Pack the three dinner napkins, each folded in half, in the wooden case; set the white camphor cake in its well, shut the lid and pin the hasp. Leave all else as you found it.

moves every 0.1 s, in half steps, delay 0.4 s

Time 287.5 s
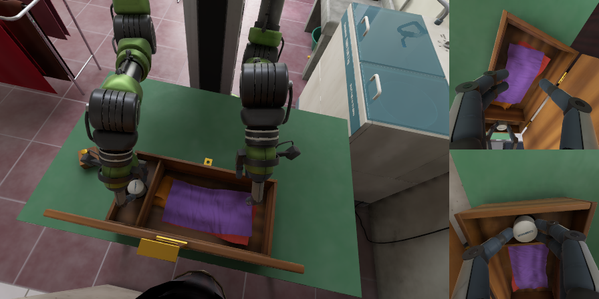C562 R450646297500600500520500598033t500475645i512525647m488524646e443611398 L519627292497598483511483402050t500534646i512467647m488467647e533622390

hold
hold
Rt500505499i500495499m500496499 L494466494494502501500
R499496503t500499500i500499500m500499500 L486432485486502504500
R499492503t500498500i500501500m500502500 L478392474477504504500
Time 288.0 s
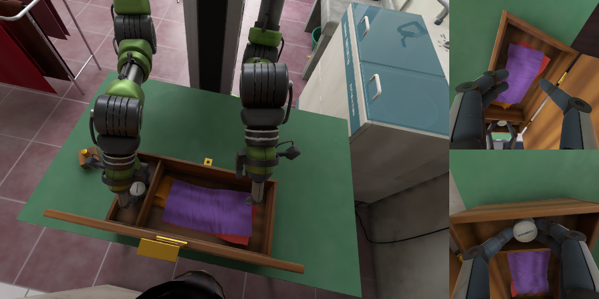C562 R450650297500600500520500598033t500475645i512525647m488524646e443612399 L519627292497598483511483402050t500534646i512467647m488467647e533622390

R500488504t500498500i500503500m500503500 L474372467473504505500
R500476504t500497500i500504500m500504500 L471366454471504506500
R499462503500502500500t500494500i500507500m500507500 L471372443473502505500
R494446506500506500500 L471388427475498505500
R485440511497514499500t500496500 L472406412480496505500
R467444522493528500500 L473428407484496505500
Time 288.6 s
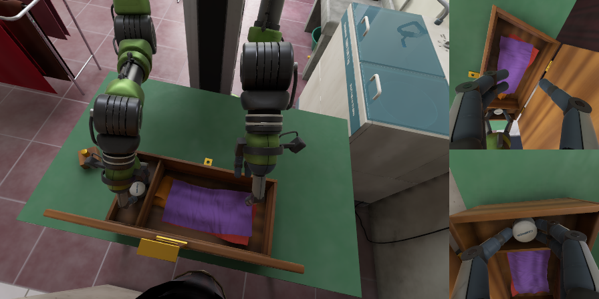C562 R450649298500600500520500598037t500472645i512527647m488527647e443612399 L515610287494595471510472405050t500534646i512467647m488467647e530617383

R448456533488544500500 L474446409487498505500
R430470543486558499500 L478468420490498503500
R420482549483568498500 L483484436
R412496556483570494500 L490496459
R410506560483566491500
